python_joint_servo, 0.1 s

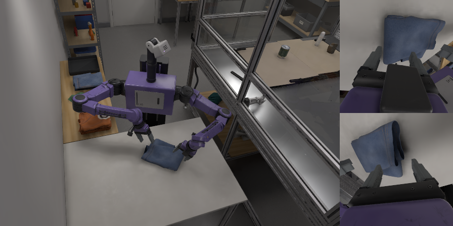R joints 102 37 84 128 68 74 94, 375 20 83, 15 39 -91, -33 -85 -42, 80. L joints 70 66 117 105 -34 -113 57, 458 242 82, -15 -40 -90, -31 -85 43, 79. Torso joints 613. Base. Camera 1365 154 1329, -71 0 -70, -8 99 7
right.servo_j([1.772, 0.639, 1.472, 2.228, 1.180, 1.284, 1.634])
right.gripper.move(0.080)
left.servo_j([1.228, 1.149, 2.035, 1.837, -0.593, -1.978, 0.988])
left.gripper.move(0.079)
torso.move(0.613)
base.move(0.000, 0.000, 0.000)

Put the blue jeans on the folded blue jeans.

right.servo_j([1.690, 0.602, 1.390, 2.208, 1.056, 1.203, 1.702])
left.servo_j([1.105, 1.150, 2.054, 1.832, -0.714, -1.881, 0.891])
